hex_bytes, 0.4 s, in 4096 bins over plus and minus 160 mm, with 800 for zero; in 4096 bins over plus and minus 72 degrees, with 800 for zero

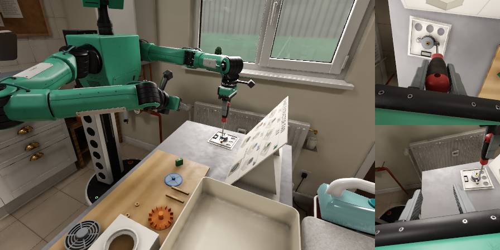R -38 291 719, 39 46 80, 90 -1 -44, 56. L 188 348 798, 0 100 -1, -51 -1 -86, 33. Base. Camera 525, 1 47 88, 100 -3 0

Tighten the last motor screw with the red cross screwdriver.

8008008008008008007CC7F6808800806805D4FFFA800800800
